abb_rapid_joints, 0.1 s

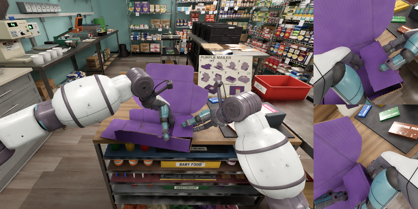R joints 57 24 -12 114 39 -98 100, 758 -149 81, 21 78 -58, 59 -58 -56, 87, tips 22 10 154, 29 123 155, 6 112 154. L joints 102 32 -73 98 75 -74 60, 727 -52 83, -39 -29 -87, -91 23 33, 119, tips 21 13 152, 31 -133 152, 6 -130 154. Torso joints 437. Base. Head 0 31. Camera 226 0 514, 85 0 -52, 0 -100 0
T_ROB_R: MoveAbsJ [57.2,24.2,-12.3,114.2,38.7,-98.0,100.3], vmax, fine, tool0;
T_ROB_R: g_MoveTo 87.3;
T_ROB_R: Set_thumb [21.7,9.7,154.0];
T_ROB_R: Set_index [29.4,122.8,155.4];
T_ROB_R: Set_middle [5.7,112.0,154.3];
T_ROB_L: MoveAbsJ [101.8,31.8,-72.8,98.5,75.2,-74.3,60.4], vmax, fine, tool0;
T_ROB_L: g_MoveTo 119.0;
T_ROB_L: Set_thumb [21.4,13.4,151.9];
T_ROB_L: Set_index [30.6,-133.1,152.3];
T_ROB_L: Set_middle [5.8,-130.0,154.5];
Set_torso [437.0];
Set_base [0.0,0.0,0.0];
Set_head [0.0,31.4];

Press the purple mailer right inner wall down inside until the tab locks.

T_ROB_R: MoveAbsJ [57.2,24.1,-12.1,114.1,39.2,-97.7,100.0], vmax, fine, tool0;
T_ROB_R: g_MoveTo 79.4;
T_ROB_R: Set_thumb [21.7,13.7,154.0];
T_ROB_R: Set_index [29.4,115.2,155.9];
T_ROB_R: Set_middle [5.7,109.5,154.3];
T_ROB_L: MoveAbsJ [101.7,31.7,-72.8,98.2,75.6,-74.1,59.6], vmax, fine, tool0;
T_ROB_L: Set_thumb [21.4,12.9,152.3];
T_ROB_L: Set_index [32.9,-135.5,151.5];
T_ROB_L: Set_middle [5.8,-129.7,154.5];
Set_base [0.2,0.0,0.0];
